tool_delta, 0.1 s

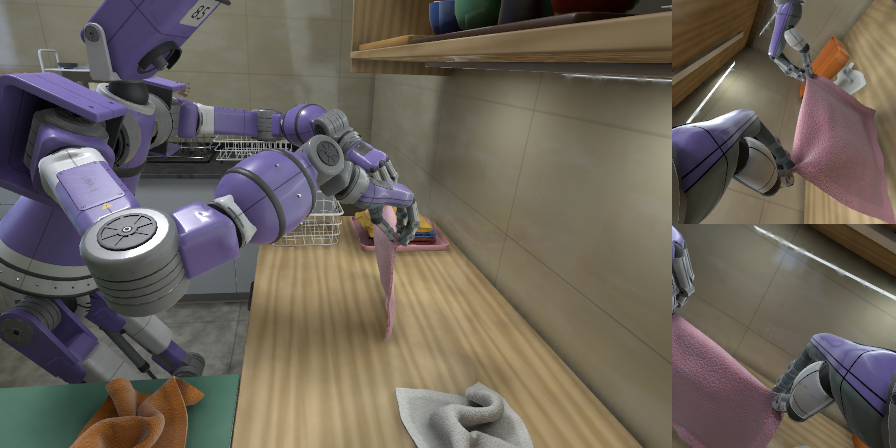R 127 291 663, 31 94 17, 92 -34 19, 0, tips 16 37 124, 22 52 126, 5 49 125, -12 47 122. L 127 288 882, 51 86 -3, -44 30 85, 0, tips 14 -39 124, 22 -53 126, 7 -50 125, -13 -47 122. Base. Camera 528, 1 38 92, 100 -4 0

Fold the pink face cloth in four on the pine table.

R502475511500500500500t505540478i495472485m500487492r500500500 L522515507500498500500t507461477i497525487m498511493r500500500 B500500500
